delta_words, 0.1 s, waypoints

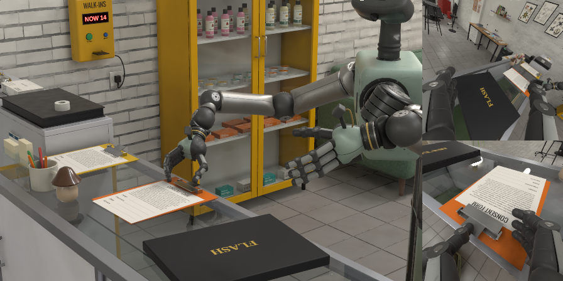R -97 766 2037, -28 56 -78, -96 -8 29, 69, tips 0 -44 144, 23 43 147, 0 43 147, -23 43 146. L 184 496 1462, -92 29 24, 15 -31 94, 126, tips 0 76 145, 23 -74 147, 0 -74 147, -23 -74 147. Camera 798, 0 30 95, 100 1 0

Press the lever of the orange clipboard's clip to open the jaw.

R left 2 down 10 near 10 tipaway 1 ccw 13 open 2t500498501i500500500m500500500r500499500 L left 1
